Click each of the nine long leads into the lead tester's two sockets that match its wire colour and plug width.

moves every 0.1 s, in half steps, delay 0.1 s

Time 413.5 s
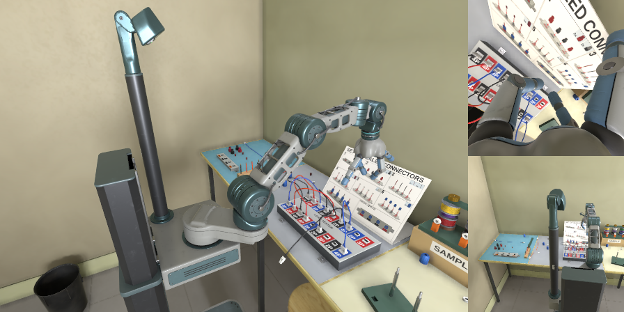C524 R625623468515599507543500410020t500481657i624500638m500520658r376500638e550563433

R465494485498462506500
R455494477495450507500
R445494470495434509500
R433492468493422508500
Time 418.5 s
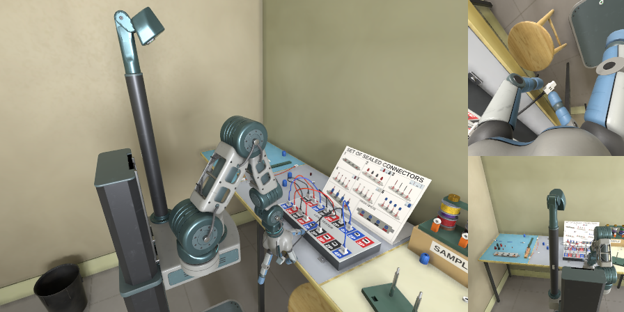C524 R537686428524595519435501576019t500481657i624500638m500519658r376500638e503556403

Rt500505500m500495500
Rt500505500m500495500
Rt500503500m500497500
Rt500503498i499500501m500495497r501500501
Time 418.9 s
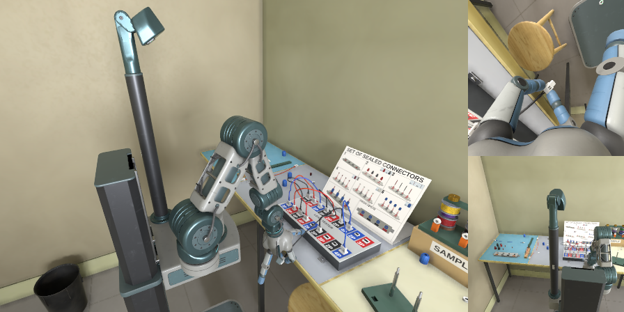C524 R537686428524595519435501576010t500486658i624500638m500515659r376500638e503556403

Rt500505496i495500504m500490494r505500504
Rt500507495i493500506m500487492r507500506
Ri493500505r507500506
Ri493500505m500489494r507500505
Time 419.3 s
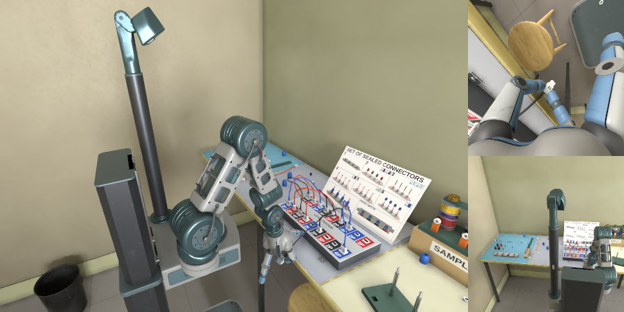C524 R537686428524595519435501576008t500486657i618500643m500513657r382500643e503556403

Ri493500505r507500505
Ri493500505r507500505
Ri493500505r507500505
Ri493500504r507500505
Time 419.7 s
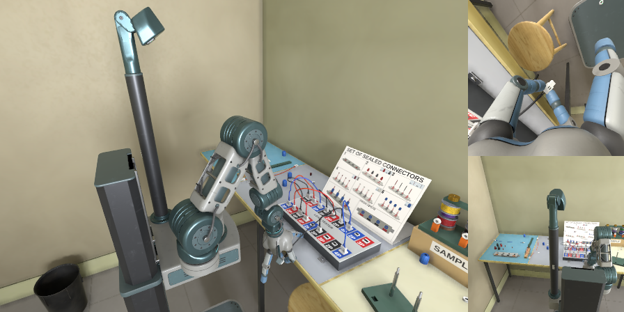C524 R537686428524595519435501576008t500486657i610500649m500513657r390500649e503556403

R500492500i493500504r507500504
R500482500i493500504r507500504
R500466500r507500504
R502452501i495500503r507500503e454474474
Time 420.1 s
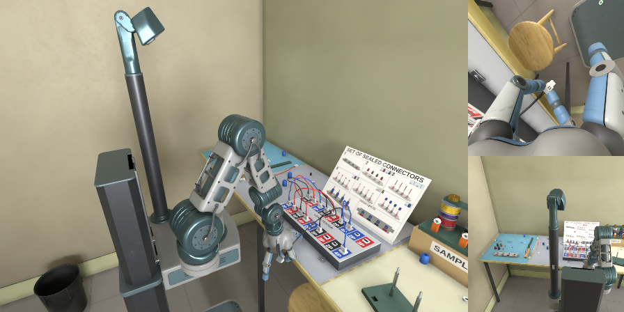C524 R537683428524595519435502576008t500486657i602500653m500513657r398500654e500553401

R504436500i495500503
R511424500499502502500
R534416500499510504500
R559414501498516506500
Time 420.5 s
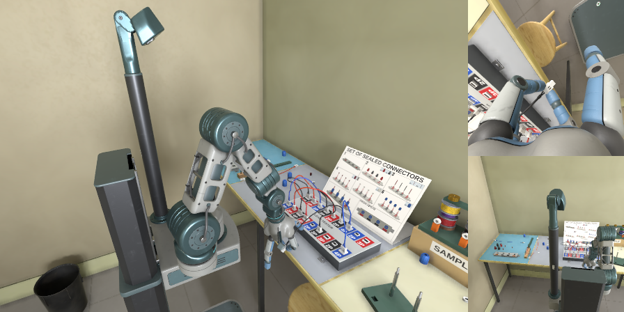C524 R540667428524595518437501578008t500486657i598500656m500513657r403500655e489546394

R579424494497524507500
R586448483496530509500
R567502470498530506500
R546548464499524502500
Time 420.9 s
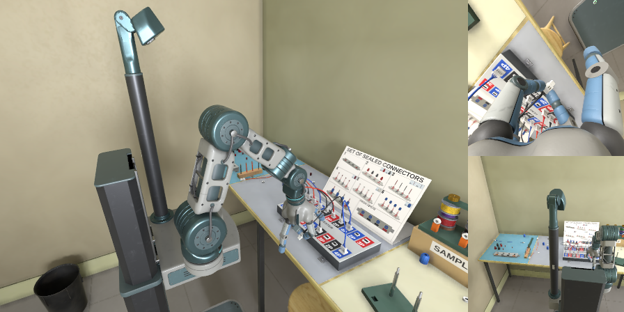C524 R556657424521597512453500588008t500486657i597500656m500513657r403500655e493546392

R543554482501514498500
R553536507e549530518
R550520519499502497500e540524519
R537512516
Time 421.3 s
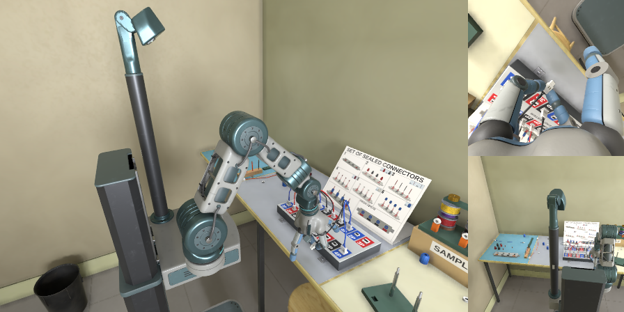C524 R566666423523597510459500591008t500486657i597500656m500513657r403500655e504552396

R522514510
R507520503501500498500
R500514500
hold
